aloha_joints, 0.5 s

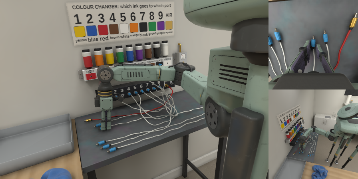R joints 25 92 -82 107 95 -90 -4, 653 257 22, 1 13 -99, 100 -8 0, 18. Torso joints 583. Base. Camera -10 360 416, 88 -35 -33, -40 -91 -8
[0.443, 1.600, -1.427, 1.864, 1.652, -1.571, -0.065, 0.15, 0.583, 0.000, 0.000, 0.000]

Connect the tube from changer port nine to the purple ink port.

[0.443, 1.594, -1.432, 1.866, 1.644, -1.567, -0.064, 0.00, 0.583, 0.000, 0.000, 0.000]
